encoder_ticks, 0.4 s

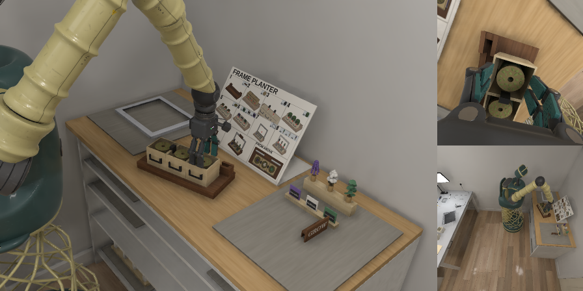R joints 145 -3 23 115 -20 -33 88, 633 -9 114, 0 1 -100, -77 -64 0, 72. Torso joints 629. Base. Camera 260 -1174 915, 29 80 -53, 95 -32 4
3693,2012,2312,3353,1825,1676,3044,72,629,0,0,2048

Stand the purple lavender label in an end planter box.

3710,2026,2319,3349,1824,1649,3042,72,630,0,0,2048
